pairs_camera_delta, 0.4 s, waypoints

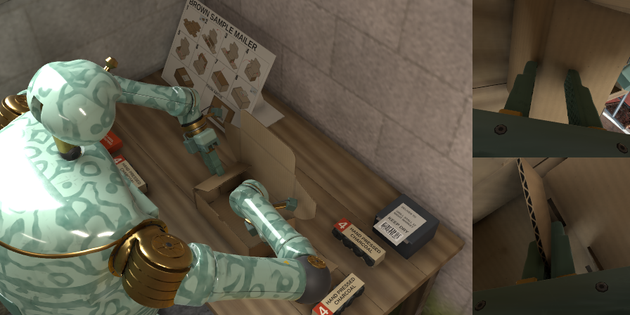R 102 209 1510, 34 54 77, 34 70 -63, 3. L -53 34 1554, 41 86 31, 47 9 -88, 30. Base. Camera 1283, -4 -67 -74

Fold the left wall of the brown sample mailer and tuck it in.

R: position x=+0 y=+11 z=+9 rotation rx=-0.2 ry=+0.1 rz=-0.3 grip=+1 | L: position x=+13 y=+22 z=+15 rotation rx=+6.4 ry=-3.7 rz=+3.1 grip=-1 | base forward=+0 left=+0 turn_left=+0.0
